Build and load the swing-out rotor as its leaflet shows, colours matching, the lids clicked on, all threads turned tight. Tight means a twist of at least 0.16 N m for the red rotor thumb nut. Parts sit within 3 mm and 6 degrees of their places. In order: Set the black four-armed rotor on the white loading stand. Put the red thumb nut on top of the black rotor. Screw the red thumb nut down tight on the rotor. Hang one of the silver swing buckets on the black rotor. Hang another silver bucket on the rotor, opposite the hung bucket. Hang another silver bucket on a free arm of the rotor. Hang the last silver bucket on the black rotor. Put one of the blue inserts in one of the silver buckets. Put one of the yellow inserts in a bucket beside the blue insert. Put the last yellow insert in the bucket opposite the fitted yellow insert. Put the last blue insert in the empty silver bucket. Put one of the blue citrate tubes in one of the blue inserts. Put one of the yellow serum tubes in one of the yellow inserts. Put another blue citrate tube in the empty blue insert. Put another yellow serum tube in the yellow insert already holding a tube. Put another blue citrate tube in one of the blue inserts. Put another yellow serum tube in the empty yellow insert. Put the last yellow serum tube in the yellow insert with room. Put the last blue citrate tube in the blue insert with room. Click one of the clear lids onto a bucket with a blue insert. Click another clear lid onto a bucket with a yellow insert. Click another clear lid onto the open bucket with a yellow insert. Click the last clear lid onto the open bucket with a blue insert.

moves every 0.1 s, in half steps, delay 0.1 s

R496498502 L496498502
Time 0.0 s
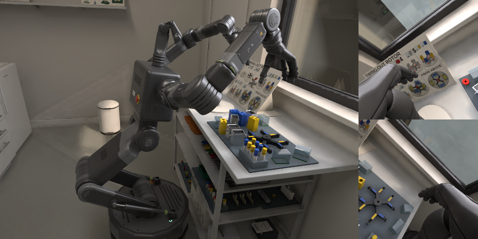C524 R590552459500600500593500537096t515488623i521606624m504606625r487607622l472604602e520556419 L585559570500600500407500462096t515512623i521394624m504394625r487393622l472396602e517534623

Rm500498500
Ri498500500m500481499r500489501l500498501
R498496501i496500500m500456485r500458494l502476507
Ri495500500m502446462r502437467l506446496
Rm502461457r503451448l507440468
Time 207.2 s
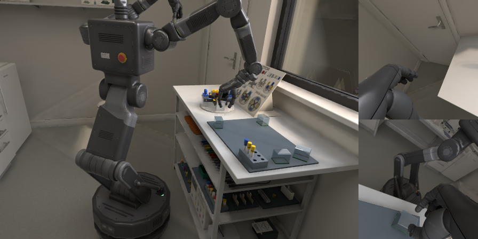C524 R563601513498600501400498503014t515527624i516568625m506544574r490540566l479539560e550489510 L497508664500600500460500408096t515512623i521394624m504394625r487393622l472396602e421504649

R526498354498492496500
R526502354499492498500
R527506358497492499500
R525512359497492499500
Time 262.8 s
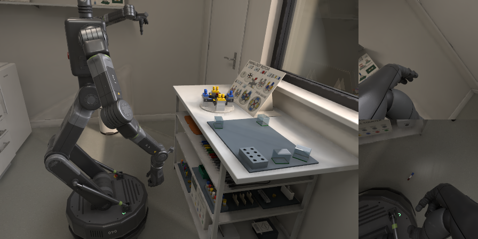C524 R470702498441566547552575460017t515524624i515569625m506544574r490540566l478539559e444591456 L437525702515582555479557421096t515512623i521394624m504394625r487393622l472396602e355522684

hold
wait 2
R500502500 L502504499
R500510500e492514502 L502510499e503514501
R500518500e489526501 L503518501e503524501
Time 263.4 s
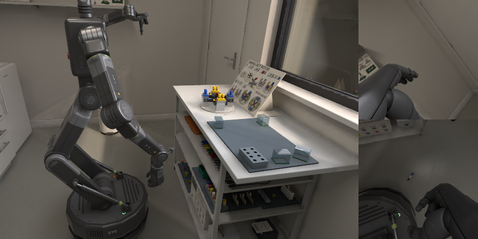C524 R470703498441566547552575460017t515524624i515569625m506544574r490540566l478539559e444592457 L437526702515582555479557421096t515512623i521394624m504394625r487393622l472396602e355523684

R497526499e488534499 L503526501e504534503
R500532500e493538499 L502530499e503538501
R500540500e494544501 L502540499e503546501
R500546500e496550505 L502544499e503550501
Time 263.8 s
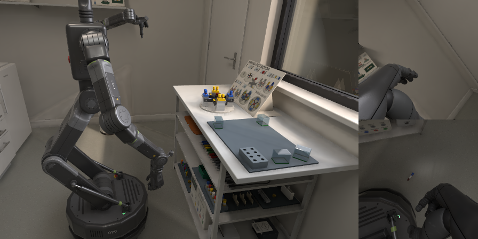C524 R470710498441566547552575460017t515524624i515569625m506544574r490540566l478539559e442600457 L437532702515582555479557421096t515512623i521394624m504394625r487393622l472396602e356531685

R500552500498500501500e496552509 L503552501e501552502
R500550500e496552506 L503550501e501550502
R500548500e498550501 L503548501e503550501
R500546500e499548498 L504546500e504550503
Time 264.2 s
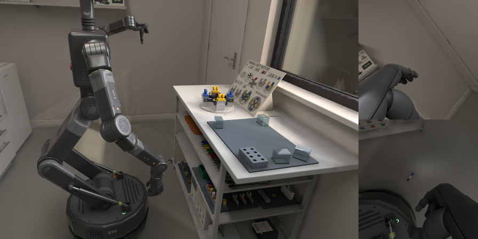C524 R469720498440566546552575459017t515524624i515569625m506544574r490540566l478539559e441610458 L438543702515582555479557421096t515512623i521394624m504394625r487393622l472396602e356541685

R502546499e499548498 L504546500e505550502
R502544499e499548498 L504546500e505550502
R500544500501500502500e499546498 L502544499499500503500e504550503
R500542500e500546496 L502544499e505550502
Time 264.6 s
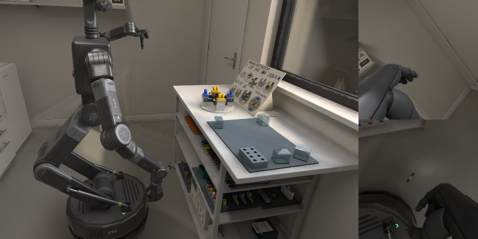C524 R469729498440566546551575459017t515524624i515569625m506544574r490540566l478539559e441619458 L438552702514582555479557421096t515512623i521394624m504394625r487393622l472396602e357551685

R498544501e500546496 L503544501e505550502
R499546498e499546498 L504546500e504552503
R499548498e499546498 L503546501e504550503
R500542500e500544496 L503542501e504550503
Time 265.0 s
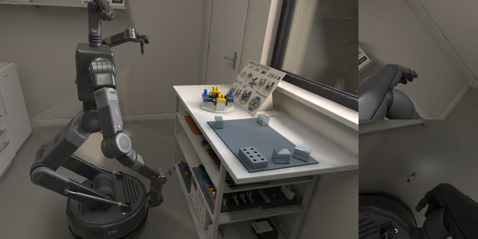C524 R469739498440565546551576460017t515524624i515569625m506544574r490540566l478539559e441629457 L438562702514582555478557421096t515512623i521394624m504394625r487393622l472396602e358562686

R500542500e502544495 L503540501e505550502
R499546498e503546496 L504546498e504550503
R499542498e502544495 L502542499e505550502
R502540499e502542495 L503540501e505548502
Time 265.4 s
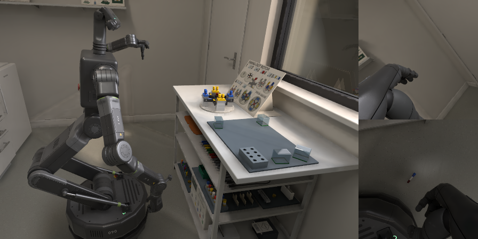C524 R469747498440565546551576460017t515524624i515569625m506544574r490540566l478539559e441638456 L438571702514582555478557421096t515512623i521394624m504394625r487393622l472396602e358572686

R500540500498500501500e502544495 L503540501e505548502
R500546500e503548496 L503548501e503550501
R500544500e504546494 L502546499e505552502
R499548498e503548496 L502546499e503552501
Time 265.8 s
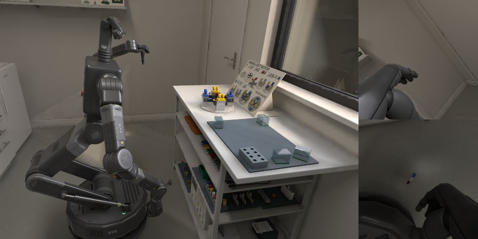C524 R468756497440565546551576459017t515524624i515569625m506544574r490540566l478539559e442647455 L438580702514582555478557421096t515512623i521394624m504394625r487393622l472396602e359582686

R500544500e502546495 L502542499e505550502
R498548501e503548496 L503548501e504550500
R500544500e504546494 L503544501e505552502
R499544498e504546494 L502544499e504552500
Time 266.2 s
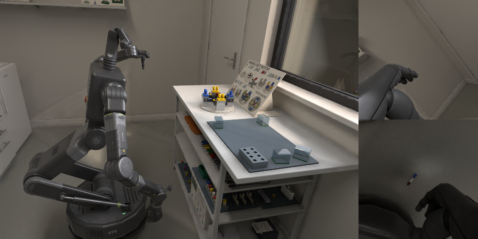C524 R468766498440565546551576459017t515524624i515569625m506544574r490540566l478539559e442656454 L439589702514582555478557420096t515512623i521394624m504394625r487393622l472396602e360592686

R501540497e504542491 L502540499e507552501
R500542500e505544493 L500542500e504550500
R500542500e505544493 L500540500e504550500
R498546501e504548494 L500546500e504552498
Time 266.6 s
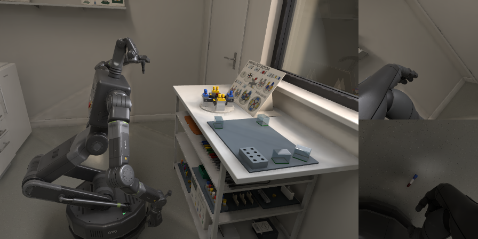C524 R468775497440565546551576459017t515524624i515569625m506544574r490540566l478539559e443665453 L439599702514582555478557421096t515512623i521394624m504394625r487393622l472396602e361602687

R500544500e504546494 L500544500e504554498
R500542500e504544494 L499540498e504552500
R502540499e505542493 L499538498e505550497
R500540500e504544491 L497538499e503550496
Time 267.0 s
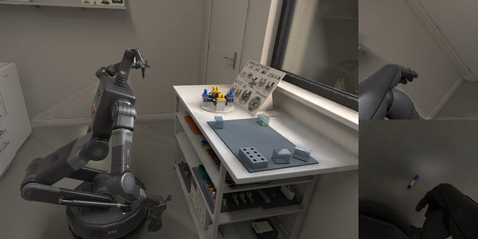C524 R468783497440565546551576459017t515524624i515569625m506544574r490540566l478539559e444674451 L439606702514582555478557421096t515512623i521394624m504394625r487393622l472396602e361613686

R501544502e503548492 L497544499e502554495
R503542501e504546491 L497542499e504556495
R504536500e503542489 L497536499e505554497
R503530501502500499500e504536487 L496526497e511552499
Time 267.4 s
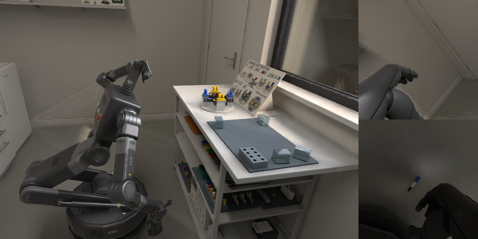C524 R469792498440565546551576459017t515524624i515569625m506544574r490540566l478539559e445683450 L438615702514582555478557421096t515512623i521394624m504394625r487393622l472396602e362624685

R501524502e502530490 L496520497e507540496
R503514501e499520494 L496512497e499522494
R505506502501500497500 L495502498501500497500
R501502502 L495500498
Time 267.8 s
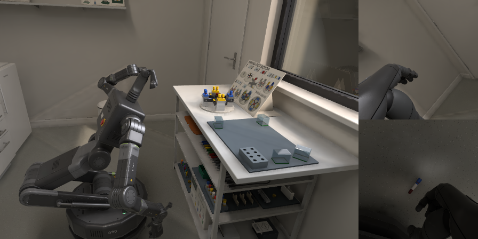C524 R470795498440566546551576459017t515524624i515569625m506544574r490540566l478539559e445687448 L438618702514582555479557421096t515512623i521394624m504394625r487393622l472396602e362629684

R500500500
L500502500
hold
hold
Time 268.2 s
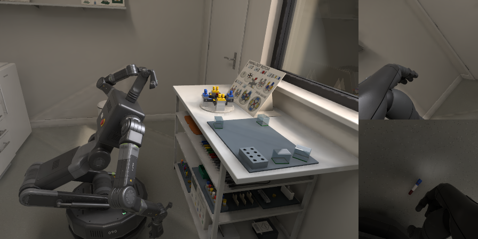C524 R470795498441566546552575460017t515524624i515569625m506544574r490540566l478539559e445687448 L438618702515582555479557421096t515512623i521394624m504394625r487393622l472396602e361629684

R499504498499506498500t500502500i500499500
R500510496497514495500t500504500i500498500
R500520491493528490500t500508498i500494499m500500498r500500498l501500499
R501528488486540487500t500501500i500501500m500500501r500499500l501500500
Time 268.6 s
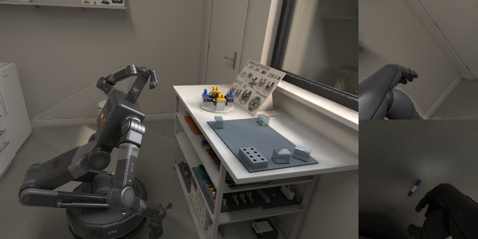C524 R471797497447569550550573453012t515529624i515567625m506544573r490540566l478539559e442688449 L438618702515582555479557421096t515512623i521394624m504394625r487393622l472396602e361629684

R503538487483554484500t500498500i500500501m500500501r500500501
R504544487477562482500r500500501l500500501
R504548487474566484500
R505546488472566485500
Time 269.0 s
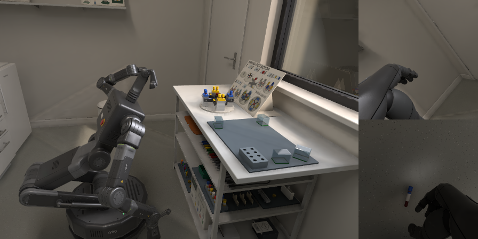C524 R473806495477580555533560427014t515527624i515568626m506544574r490540566l479539560e428696459 L438618702515582555479557421096t515512623i521394624m504394625r487393622l472396602e361629684

R505548488469568489500
R507550487470568493500
R510550488469568496500e494554602
R509550491469568500500e522550587
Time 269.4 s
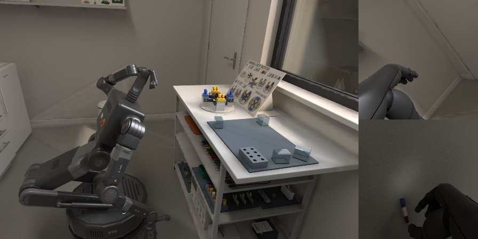C524 R475816492505591541497542409014t515527624i515567626m506544574r490540566l479539560e420706479 L438618702515582555479557421096t515512623i521394624m504394625r487393622l472396602e361629684

R512548492468568503500e548548577
R514546493470566507500e565544575
R512542494475558508500
R511536495480550510500
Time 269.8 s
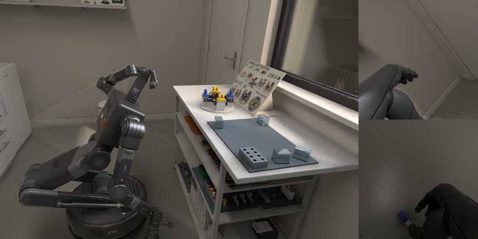C524 R478826490515597518455523414014t515527624i515567626m506544574r490540566l479539560e431715494 L438618702515582555479557421096t515512623i521394624m504394625r487393622l472396602e361629684

R506524495484534508500
R506514499489522505500
hold
R502502499
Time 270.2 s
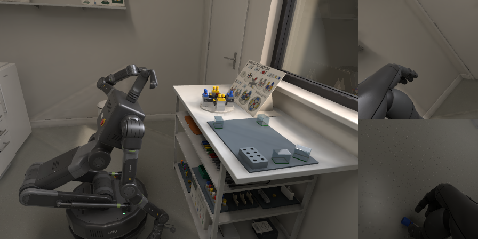C524 R479829489513599507439514422014t515527624i515567626m506544574r490540566l479539560e440717500 L438618702515582555479557421096t515512623i521394624m504394625r487393622l472396602e361629684

hold
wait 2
R500504500
R500510500
R503520501
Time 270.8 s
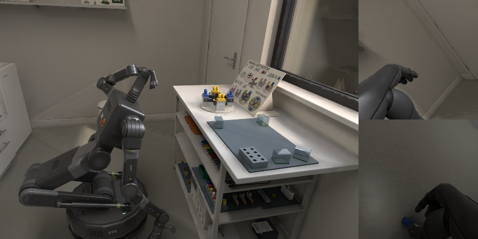C524 R479830489513599507439514422014t515527624i515567626m506544574r490540566l479539560e441718500 L438618702515582555479557421096t515512623i521394624m504394625r487393622l472396602e361629684

R504528503
R506534504
R504534503
R504526503
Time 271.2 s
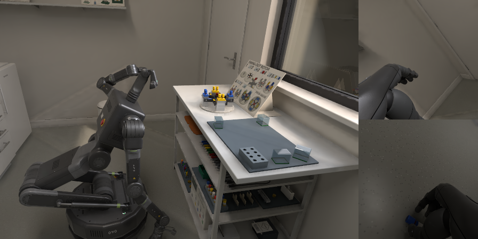C524 R480836489513599507440514422014t515527624i515567626m506544574r490540566l479539560e451718504 L438618702515582555479557421096t515512623i521394624m504394625r487393622l472396602e361629684

R503516501
hold
Rt500502501i500496500
Rt500504500i500495500
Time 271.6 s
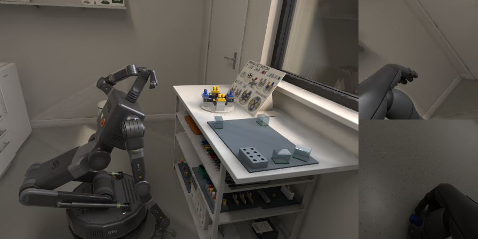C524 R480839489513599507439513422013t515527624i515565626m506544574r490540566l479539560e456718506 L438618702515582555479557421096t515512623i521394624m504394625r487393622l472396602e361629684

Rt500505500i500495500
Rt500505500i501494500
R503504505t500504500i501493500
Rt500504500i501492499
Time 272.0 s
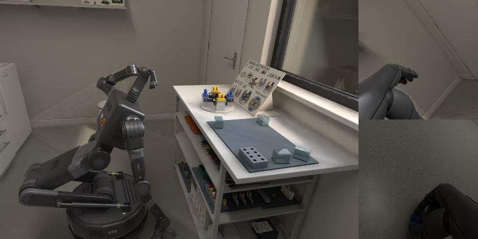C524 R480839488512599506439512422006t515532625i515563626m506544574r490540566l479539560e456718506 L438618702515582555479557421096t515512623i521394624m504394625r487393622l472396602e362629684

R505504506504500498500t500501500i501494499
Rt500506498i501491497m500500499r500500499l500500499
Rt501512496i503485495m500500497r500500497l501500497
Rt501516494i503481493
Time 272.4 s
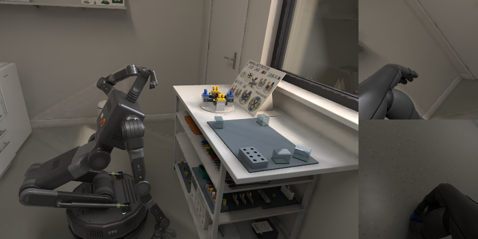C524 R479839488512599506439512422004t515534624i515561626m506544574r490540566l479539559e456718506 L438618702515582555479557421096t515512623i521394624m504394625r487393622l472396602e362629684

Rm500500497r500500497l501501497
Ri503481493m500500497r500500497
Rt502514496m500500497r500500497l500500498
Rm500500497r500500497l500500498
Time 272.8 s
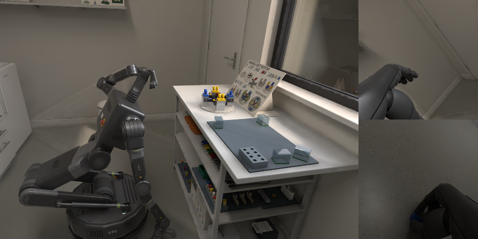C524 R479839488512599506439512422002t515535624i515561626m507544570r490540562l479540555e457718506 L438618702515582555479557421096t515512623i521394624m504394625r487393622l472396602e362629684

hold
Rm500500497r500501497l500501498
hold
Rm500500497l500501498
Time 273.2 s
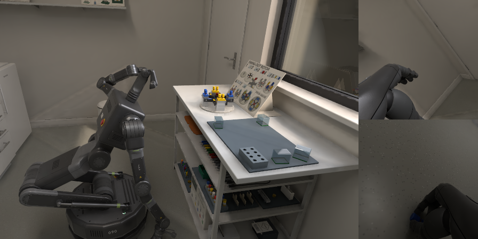C524 R479839488512599506439512422002t515535624i515560626m507544566r490541558l479540553e457718506 L438618702515582555479557421096t515512623i521394624m504394625r487393622l472396602e362629684

R506502508m500500497r499501499
hold
R505498506
R505496506t502514495m500501499r500501499l500501499
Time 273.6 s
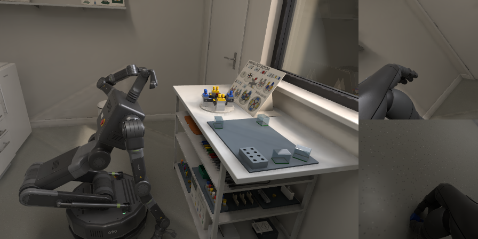C524 R480839488512599507439513422002t515535624i515560626m507544563r490541557l478541551e456718506 L438618702515582555479557421096t515512623i521394624m504394625r487393622l472396602e361629684

R501492502
R497488499
R497482499
R500476500
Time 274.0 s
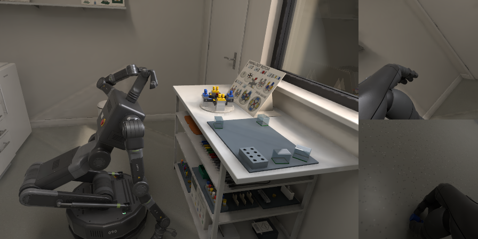C524 R480837489513599508439514422003t515534624i516559626m507545562r490542556l478542551e451718504 L438618702515582555479557421096t515512623i521394624m504394625r487393622l472396602e361629684

R500472500
R500470500
R500472500t502516494i503483494r500501500
R499478498
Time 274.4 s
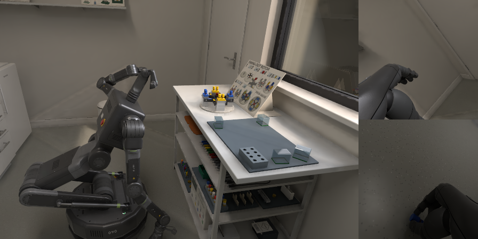C524 R480832489513599508439514422003t515534624i516559626m507545562r490542556l478542551e443718501 L438618702515582555479557421096t515512623i521394624m504394625r487393622l472396602e361629684

R499486498
R500492500
hold
hold
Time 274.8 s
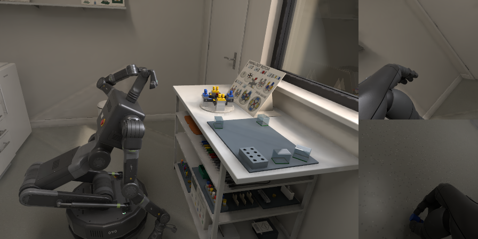C524 R480829489513599508439514422003t515534624i516559626m507545562r490543556l478542551e441718501 L438618702515582555479557421096t515512623i521394624m504394625r487393622l472396602e361629684

hold
hold
R500500500
hold
R498500501
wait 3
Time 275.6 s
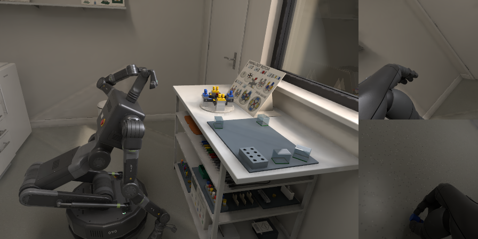C524 R480829489513599508439514422003t515534624i516559626m507545562r490543556l478542551e441718501 L438618702515582555479557421096t515512623i521394624m504394625r487393622l472396602e361629684

R501492497502496499500
R502484495504488498500
R501466488507476496500
R502452486510466497500e442480444
R501436479513456495500t503517495e432468425
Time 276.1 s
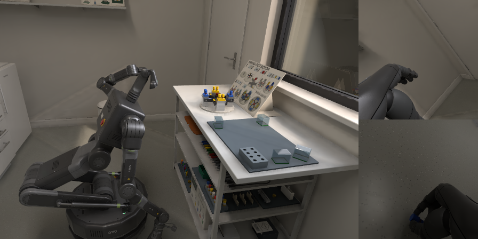C524 R480825488513598512448517416003t515534624i516559626m507545562r490543556l478542551e433715494 L438618702515582555479557421096t515512623i521394624m504394625r487393622l472396602e361629684

R503426479516448496500e437456411
R503420479519444497500
R504418478520440499500
R506420477521442501500
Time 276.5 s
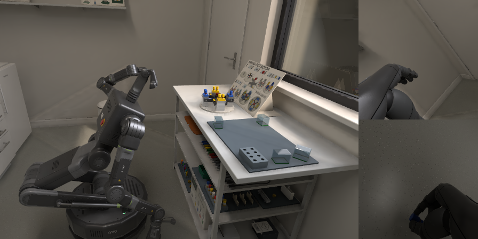C524 R480810485508596527481528406003t516534624i516559626m507545562r490543556l478542551e422706476 L438618702515582555479557421096t515512623i521394624m504394625r487393622l472396602e361629684

R507420478519442502500
R507428483517450503500e507432409
R503440485513456504500e515438420
R502460490509470504500e516456447
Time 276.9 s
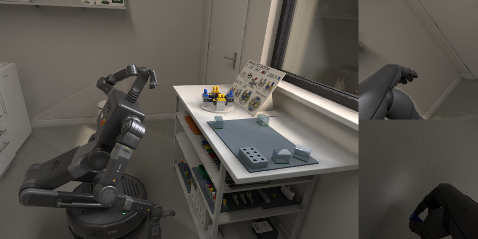C524 R481795481494592538516539409003t516534624i516559626m507545562r490543556l478542551e422693458 L438618702515582555479557421096t515512623i521394624m504394625r487393622l472396602e361629684

R501474493505482502500e510472468
R503486496504492500500
hold
hold
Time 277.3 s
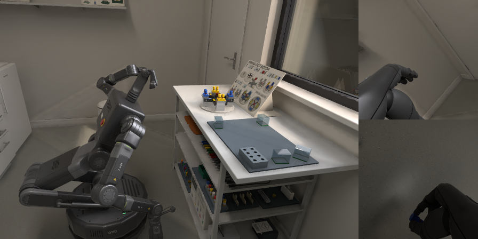C524 R481790480488590541526543413003t516534624i516559626m507545562r490543556l478542551e424689454 L438618702515582555479557421096t515512623i521394624m504394625r487393622l472396602e361629684

hold
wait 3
R501498497
hold
hold
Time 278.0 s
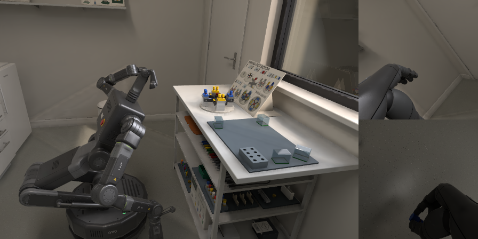C524 R481790480488590541526543413003t516534624i516559626m507545562r490543556l478542551e424689454 L438618702515582555479557421096t515512623i521394624m504394625r487393622l472396602e361629684

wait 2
R501494502 L496492497e496492497
R503486501e488498513 L496484497e490478494
R504478503499500498500e480494519 L495476498e485464492
R503472501e480488522 L495470498501500497500e483456493
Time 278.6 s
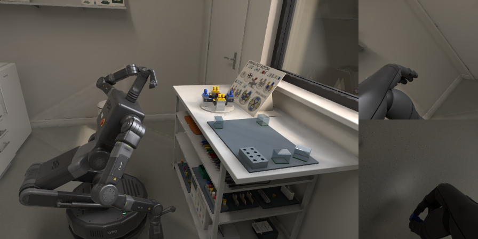C524 R482788480488590541526543413003t516534624i516559626m507545562r490543556l478542551e422688455 L438616702515582555479557421096t515512623i521394624m504394625r487393622l472396602e360625683

R503466501e482480518 L496462497e484448495
R503458501502500499500e482472518 L498456496e487440497
R500452500e482466518 L498450496e492436502
R500446500e481462516 L497444499e496434505
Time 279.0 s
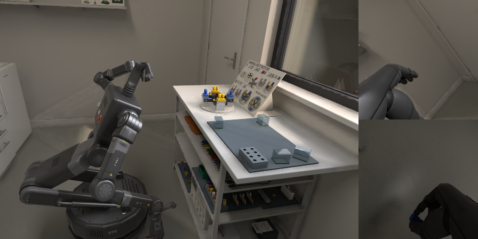C524 R483781480489590541527543414003t516534624i516559626m507545562r490543556l478542551e418683459 L437608701516582556479558421096t515512623i521394624m504394625r487393622l472396602e357614683

R500442500e483460515 L497440499e498438505
R500446500e487462514 L499446498e499442507
R500454500e490462512 L501452497502500499500e497444504
R500458500e492462511 L502456499e496446505
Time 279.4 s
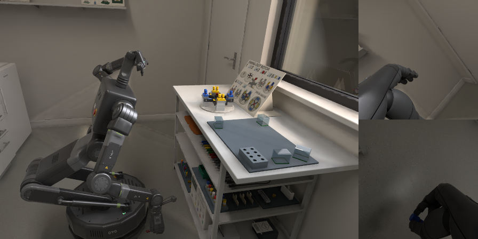C524 R483769480489590541527543414003t516534624i516559626m507545562r490543556l478542551e416675462 L436596701516581556480558421096t515512623i521394624m504394625r487393622l472396602e357602684

R500456500499500498500e492462511 L500456500e497448504
R502454499e492460511 L500454500e498450505
R500452500500500500500e492460511 L500452500e500448504
R500456500e495462512 L502454499e499450503
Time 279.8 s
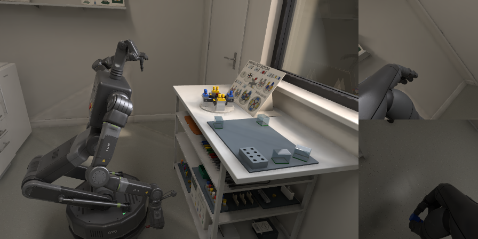C524 R483761480490591541527542413003t516534624i516559626m507545562r490543556l478542551e414667464 L436588702516581556480558421096t515512623i521394624m504394625r487393622l472396602e357592684

R500456500e494462510 L502454499e502452504
R499458498e496462509 L502456499e502456504
R500458500e496462509 L502456499e502456504
R499458498e496462509 L502458499e501456502
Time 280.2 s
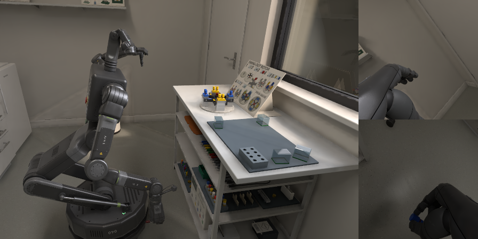C524 R483752480489591541527542414003t516534624i516559626m507545562r490543556l478542551e413659466 L436579702516581556480558421096t515512623i521394624m504394625r487393622l472396602e357583685

R500456500e496462509 L502458499e501458502
R499458498e497460508 L504458498e501458502
R500456500t503517494i503484494e496458509 L504454498e506458504
R500456500e497458508 L504454500e504456503
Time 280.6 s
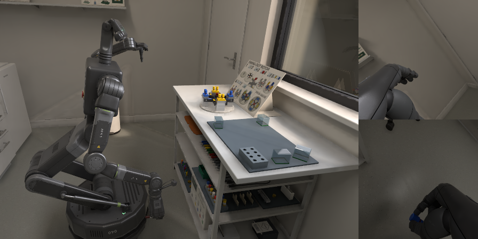C524 R482742480489591541527542414003t516534624i516559626m507545562r490543556l478542551e412651467 L436569701516581556480558421096t515512623i521394624m504394625r487393622l472396602e357574686

R500452500e496458509 L504452500e504458503
R499454498e497458508 L503456501498500501500e503456501
R499454498e497458508 L502452499e503458501
R499458498499500503500e497460508 L502456499e502458499
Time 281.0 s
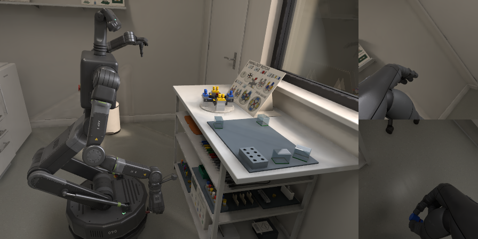C524 R482734480489591541527542414003t516534624i517559626m507545562r490543556l478542551e411643469 L436561702516582556480558421096t515512623i521394624m504394625r487393622l472396602e358566686

R500458500e497460508 L504458500e503460501
R500456500e497460508 L504458500e504462500
R500458500e497458508 L504458500e503460501
R500458500e497458508 L504458500e502460499
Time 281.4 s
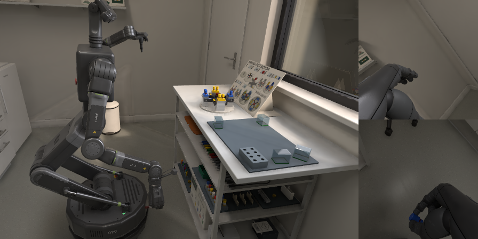C524 R482725480489591541526542413003t516534624i517559626m507545562r490543556l478542551e411635471 L436553702516582556480558421096t515512623i521394624m504394625r487393622l472396602e359558686

R502456499e497458508 L504456500501500502500e502458499
R502452499e496458506 L504452500e504460500
R499456498e497458508 L504454498e504460500
R500458500e497458508 L504456500e502460499
